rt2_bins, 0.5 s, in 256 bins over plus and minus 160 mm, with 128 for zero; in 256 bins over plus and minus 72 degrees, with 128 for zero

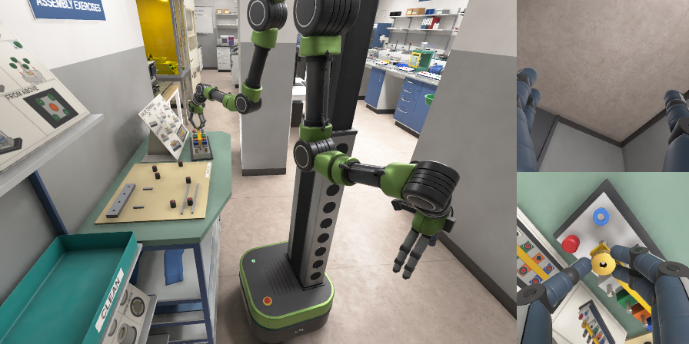R 366 -650 100, 0 0 -100, -79 62 0, 18, tips 0 -20 145, 12 16 146, -12 16 146. L -59 576 170, -4 6 -100, -95 -33 2, 126, tips 0 75 145, 12 -74 147, -12 -74 147. Base. Camera 447 871 649, -26 -82 -51, -96 29 2

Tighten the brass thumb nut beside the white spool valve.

0 128 129 128 128 129 225 210 128 127 128 128 129 128 128 130 128 128 128 128 128 128 128 0 128 128 128 128 128 128 128 128 128 128 128 128
